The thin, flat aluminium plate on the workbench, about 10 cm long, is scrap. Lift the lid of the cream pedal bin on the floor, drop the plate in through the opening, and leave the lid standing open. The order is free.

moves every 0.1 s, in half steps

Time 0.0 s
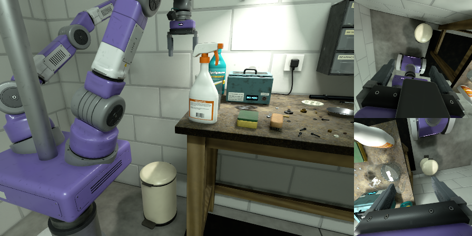C520 R505509461500600500405500531094e476467394 L428509516500600500595500469094e395490463

L500500500500500500460
L504510500500500500460
L506526501503500499460
L509536500504502497500
L513554501506502497500
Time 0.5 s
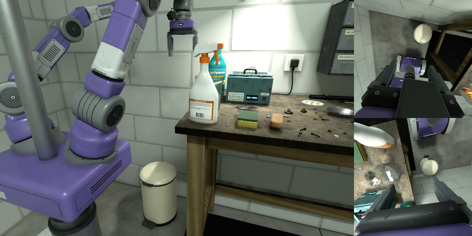C520 R505509461500600500405500531094e476467394 L430515516501600502595499469076e391483458

L522582501509502496460
L528602499510504494460
L530608500510504494460
L529610502510504494460
L529610502510504494500
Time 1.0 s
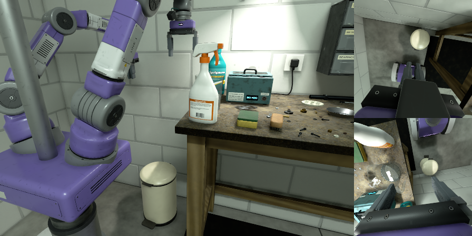C520 R505509461500600500405500531094e476467394 L437543517506599510594498465004e388477452

L530608500511504492500
L530608500511504492500
L526608498510504494500
L524610497510504494500
L522610494510506494500
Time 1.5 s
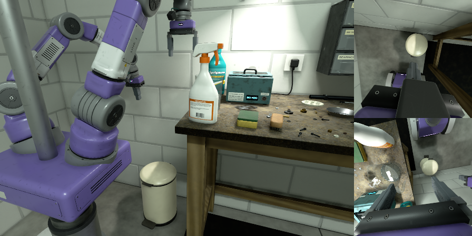C520 R505509461500600500405500531094e476467394 L445573516512597519592497462000e394481454

L519608490511508492500
L516608488511508492500
L511608483510508494500
L508608482510510494500
L504608477511512492500
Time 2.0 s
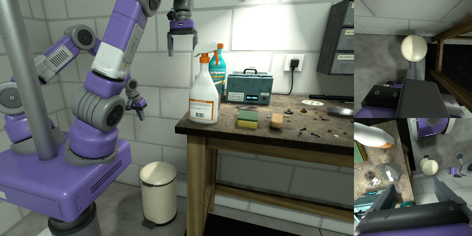C520 R505509461500600500405500531094e476467394 L448599513518595526589496455000e402490457

L499606470511514492500
L493604464510514494500
L487602461510516494500
L487600458510518494500
L485600457508518493500
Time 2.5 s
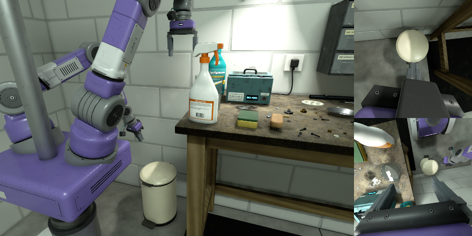C520 R505509461500600500405500531094e476467394 L445630502528590532580496441000e412505461

L488600457508516493500
L489600457511516492500
L492602461513516493500
L495604463511514492500
L499604465511512492500
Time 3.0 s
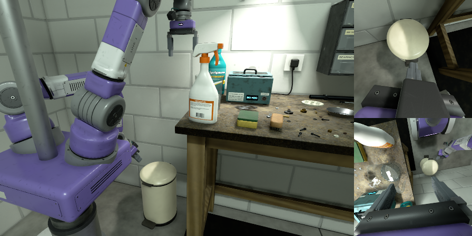C520 R505509461500600500405500531094e476467394 L443658491539585536571497430000e422531461

L502600467512512491500
L504594468512512491500
L503578474510510494500
L503554483506506497500
L502528492504504497500
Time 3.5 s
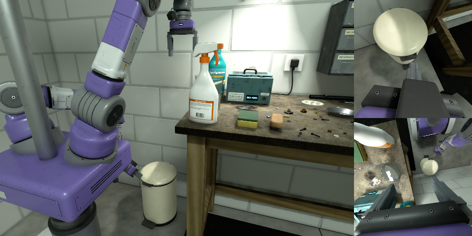C520 R505509461500600500405500531094e476467394 L444678485547579539565500424000e424557457

L502510497
L500502500500500500500
hold
hold
R500506500 L500506500
R500520500e500518500 L500520500e501520498
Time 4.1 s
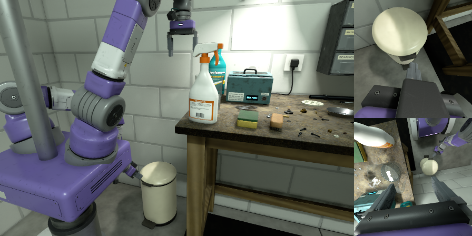C520 R505510461500600500405500531094e476467393 L444679484547579540564500423000e424559456

R500536500e500536500 L498536499e501536498
R500544500e500544500 L498544499e501544498
R500540500e500542500 L500540500e500542500
R500532500e499540502 L502532501e502534501
R500518500e499524502 L500518500
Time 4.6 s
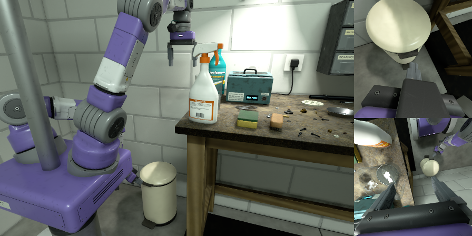C520 R505520461500600500405500531094e476477394 L444690484547579540564500423000e424569456

hold
hold
hold
hold
L503522504
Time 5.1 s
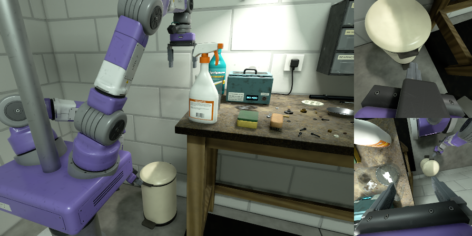C520 R505521461500600500405500531094e476478394 L444690484547579540564500423000e424570456

L502544508
R500500500 L501560510
L505562512e470560504
L507556513e460556514
L506546517e450546525
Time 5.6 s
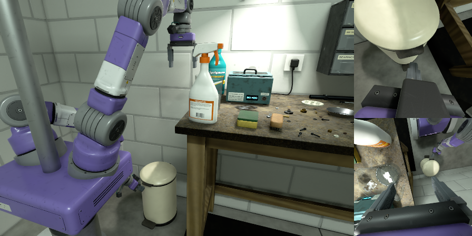C520 R505521461500600500405500531094e476478394 L445705487547579540564500423000e417584457

L508530523e452532528
L510514524e463520525
L511498522e481502517
L508484518e496488511
L506470510e507470513
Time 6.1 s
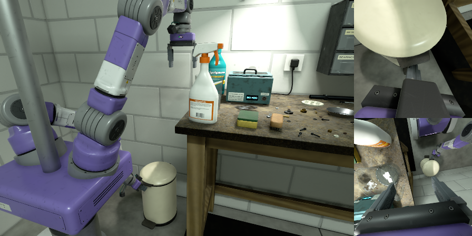C520 R505521461500600500405500531094e476478394 L447707493547579539564500423000e409587462

L503454506
L506440510
L506428515
L511414522504498497500
L514404528506494494500
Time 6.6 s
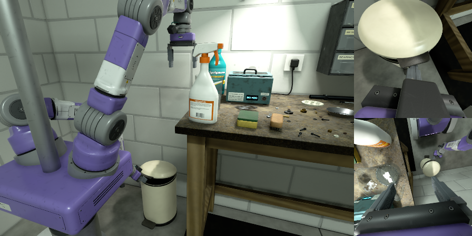C520 R505521461500600500405500531094e476478394 L448693494547579539564500423000e413570467

L519400536507494492500
L522402542508492493500
L526406549509492491500
L529412555509492491500
L532418561508492490500
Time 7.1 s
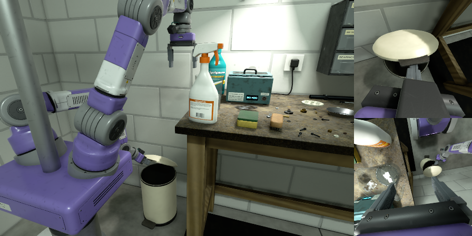C520 R505521461500600500405500531094e476478394 L454666506549572548570501428000e414550470

L535422565508494490500
L538430571509494491500
L540438577508492493500
L542448581508492493500
L543456583507492492500
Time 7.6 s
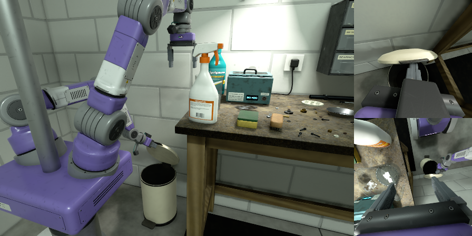C520 R505521461500600500405500531094e476478394 L463649524550566556574501433000e412542470

L542464585507494492500
L542472585508494493500
L536482575
L531488560504498497500
L522492547502498497500
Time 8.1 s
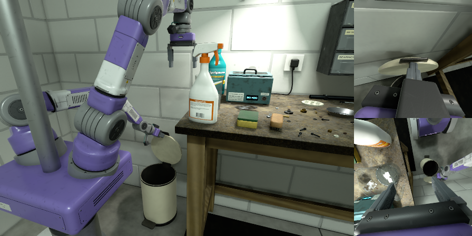C520 R505521461500600500405500531094e476478394 L474642545551560562577500436000e412551472

L517496535
L514498528
L511500522
L497502494
L484500466
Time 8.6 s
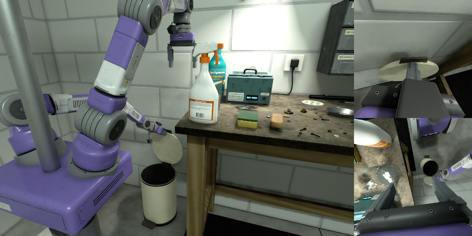C520 R505521461500600500405500531094e476478394 L477641552551559562578500437000e411558472

L480498457
L483500465
L488502480
hold
hold
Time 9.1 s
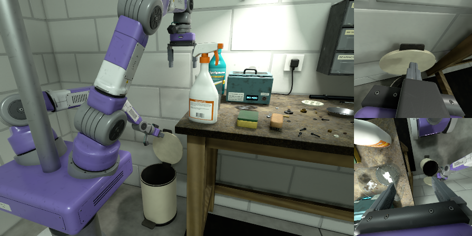C520 R505521461500600500405500531094e476478394 L474641545551559563578500437000e412550472

hold
hold
hold
R500498500 L500498500
R500492500e502494501 L500492500e506492494
R500482500e502482501 L500480500e506480494
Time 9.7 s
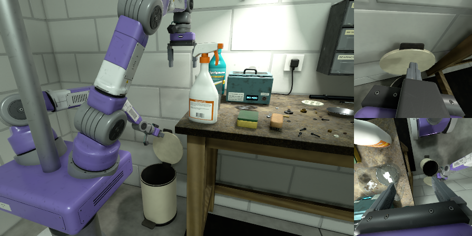C520 R505520461500600500405500531094e476477394 L474640545551559563578500437000e412549471

R500470500e500468500 L500468500e503470499
R500460500e500460500 L500458500e500460500
R500450500e501458503 L500452500e500452500
R500450500e501458503 L500450500e500450500
R500452500e499458502 L500452500e500452500
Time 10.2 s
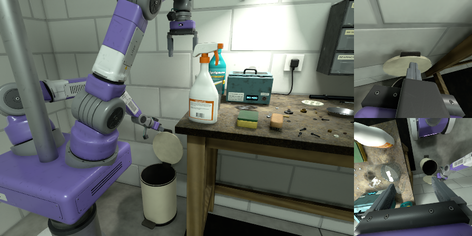C520 R505508461500600500405500531094e476467394 L474629545551559563578500437000e412537471

R500456500e500458500 L500458500e500458500
R500458500e500458500 L500460500e500460500
R500460500e500458500 L500458500e500458500
R500462500e500458500 L500460500e500460500
R500460500e500458500 L500460500e500460500
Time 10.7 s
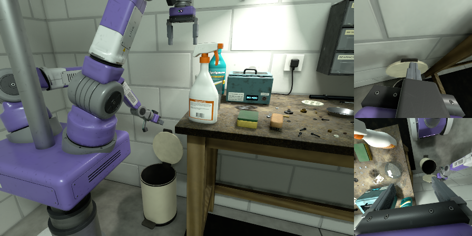C520 R505497461500600500405500531094e476456394 L474617545551559563578500437000e412526471

R500456500e500458500 L500458500e500458500
R500456500e500458500 L500456500e500456500
R500458500e500458500 L500458500e500458500
R500460500e500458500 L500460500e500460500
R500462500e500458500 L500462500e500462500
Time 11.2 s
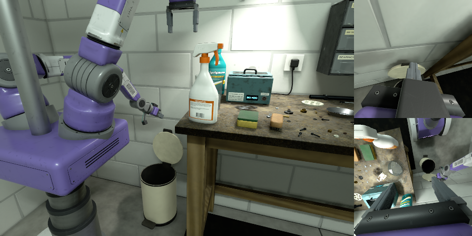C520 R505485461500600500405500531094e476445394 L474606545551559563578500437000e412514471

R500460500e500458500 L500460500e500460500
R500458500e500458500 L500458500e500458500
R500458500e500458500 L500458500e500458500
R500460500e500458500 L500460500e500460500
R500466500e501458498 L500466500e500466500
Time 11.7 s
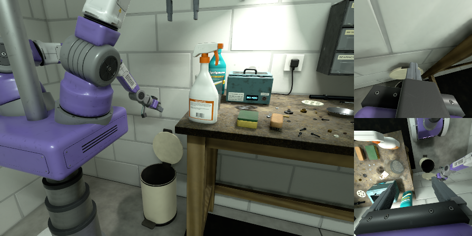C520 R505474461500600500405500531094e476433394 L474595545551559563578500437000e412503471

R500478500e499464497 L500478500e500478500
R500490500e501482498 L500490500e500490500
Le499498502
hold
hold
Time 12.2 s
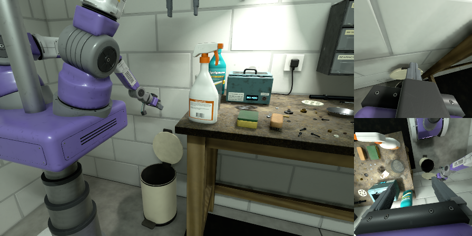C520 R505472461500600500405500531094e476429393 L474592545551559563578500437000e412500471

R500498500
R500498500500500500476 L500498500500500500540
R506504497498494499500 L485500498499500502540
R515512494498486499500 L465498497498500503540
R523518492497478496500 L439498494496502503540
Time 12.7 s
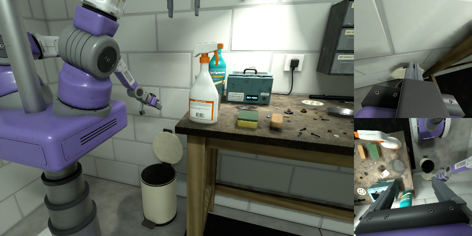C520 R506472460500600499404501528094e477429394 L471592545551560562578500437003e411498472

R531524490496470495500 L419498494494502503540
R535528487496464495500 L405498493493502505540
R537530486496462495500 L402498491492502507540
R538530485497464494500 L400498490492502507540
R537530486497464494500 L400498490492502507500
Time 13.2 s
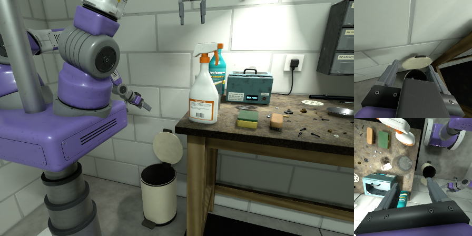C520 R515479457505600497400505498070e478430393 L448591542549566558577500436075e395487480

R537528486494464494500 L400498490492502507500
R537528486494462494500 L399498492492502507500
R537530486496462495500 L405498493493500508500
R537530486497464494500 L413498493494500506500
R539530487497464494500 L433498493495502504500
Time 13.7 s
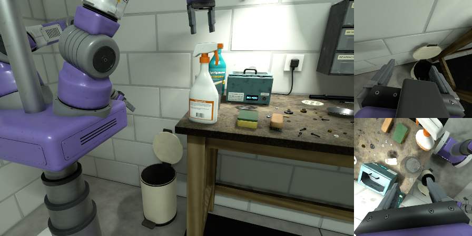C520 R526488453512599495409509461070e480430392 L420590540545573552576500435093e377479484

R538528489496464495500 L454500497496502503500
R539530487494462494500 L478500499497500501500
R539530487495462493500
R536530488497464494500 L500500500
R538530489496464495500 L500500500
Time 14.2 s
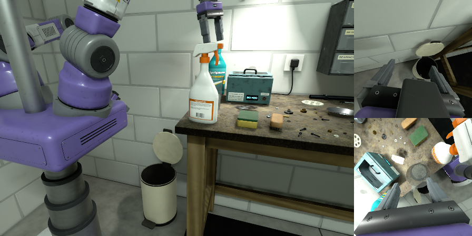C520 R537496450519598497428511431070e482431392 L413590539544574551575500434093e371478485

R539532492496464495500
R539534496496464495500
R538534498495462493500
R538534498495462493500
R538536501496464495500
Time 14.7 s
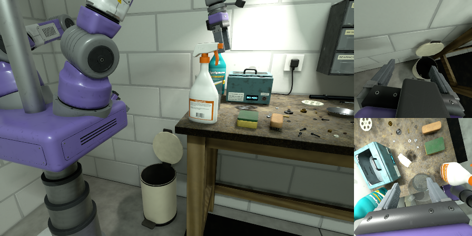C520 R546505449524597499454511412070e485433393 L413590539544574551575500434093e371478485

R539538503496464495500
R540538506497462494500
R539538508497462494500
R539540508494464494500
R540540511494464494500
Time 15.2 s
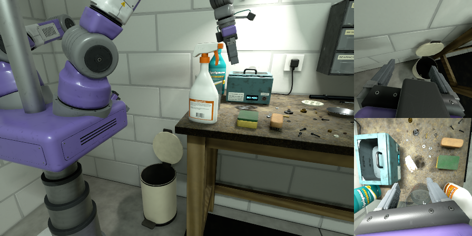C520 R558516450528596504490507401070e491438396 L413590539544574551575500434093e371478485

R540542511497462494500
R540540511497464494500
R538540510496464495500
R538540510496462495500
R538546510497464494500
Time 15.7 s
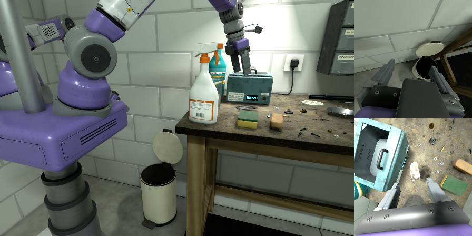C520 R568527453530595511525503403070e499445399 L413590539544574551575500434093e371478485

R535550510497468494500
R527554508497478496500
R518558508499488497500
R510562506500494500500
R508562502500498500500
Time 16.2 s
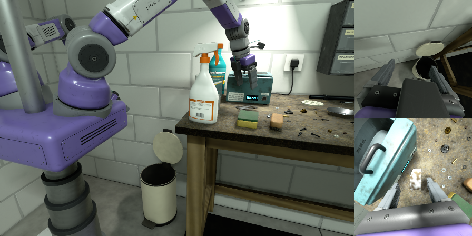C520 R575542455531594514542500409070e506455402 L413590539544574551575500434093e371478485

R505560503
R504560505
R504554505
R505544503
R502526501
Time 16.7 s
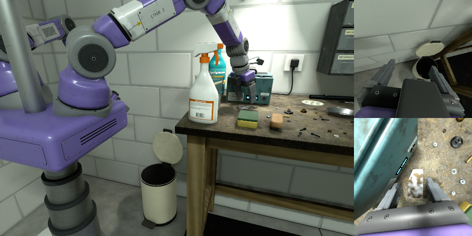C520 R576557456531594515542500409070e510463406 L413590539544574551575500434093e371478485

R500510500
hold
R500500500
hold
R501502498
R499506497
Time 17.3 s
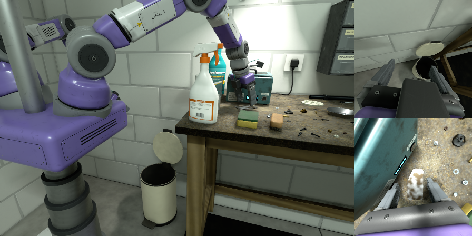C520 R576559456531594515542500409070e510463406 L413590539544574551575500434093e371478485

R499510497
R497512496
R497510498
R498510499
R498510499
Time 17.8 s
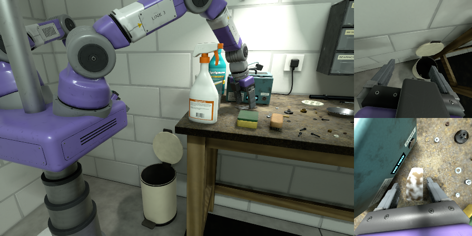C520 R576562456531594515542500409070e511464406 L413590539544574551575500434093e371478485

R501510498
R500510500
R500510500
R498510499
R498514499
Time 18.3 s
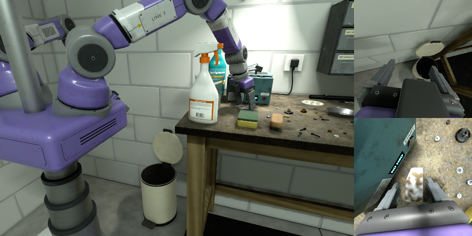C520 R576563456532594515542500409070e511465407 L413590539544574551575500434093e371478485

R500502500
hold
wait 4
R500502500500500500460
R500502500500500500460
R500502500500500500460
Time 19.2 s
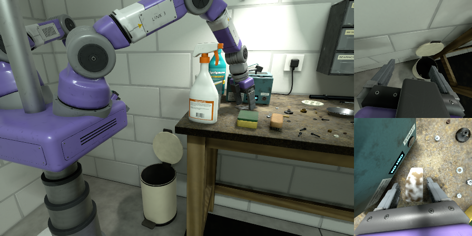C520 R576563456531594514542500409070e511465407 L413590539544574551575500434093e371478485

hold
R500502500500500500460
R500502500500500500460
R500502500500500500490
R500502500500500500490
R500498500500500500490
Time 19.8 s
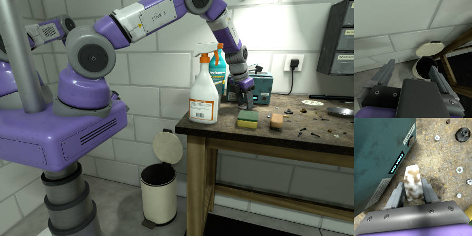C520 R576563455531594514542500409045e511465407 L413590539544574551575500434093e371478485

R500486500
R502474501
R502472501
R500478500
hold
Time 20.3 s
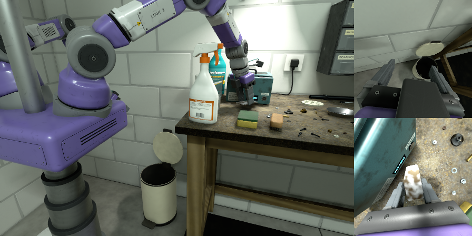C520 R576558455531594514542500409045e510462406 L413590539544574551575500434093e371478485

hold
hold
R498476499
R495448497
R490420494
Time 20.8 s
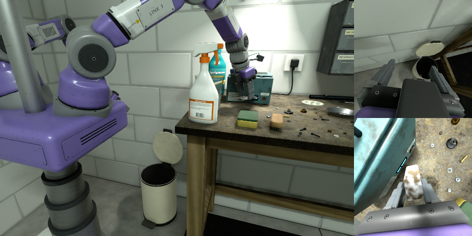C520 R575551455531594514542500409045e508459404 L414590539544574551575500434093e371478485

R485404494
R481394497
R474396502
R455410519
R436428538501498503500
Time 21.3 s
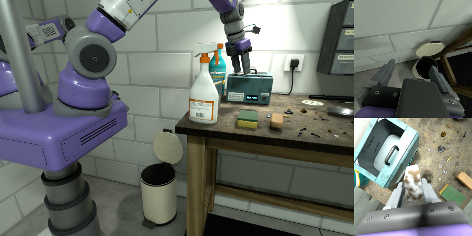C520 R568526456531594515542500409045e499446398 L413590539544574551575500434093e371478485

R421456552
R414478560
R412488563502498501500
R411490565
R410492564501498503500
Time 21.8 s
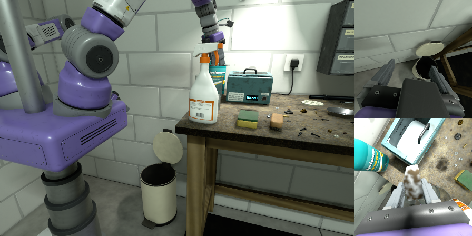C520 R543519473530594516544502410045e491439401 L413590539544574551575500434093e371478485

R409496566501498503500
R411504565503498502500
R412514563503498502500
R414528560
R418546557501498503500
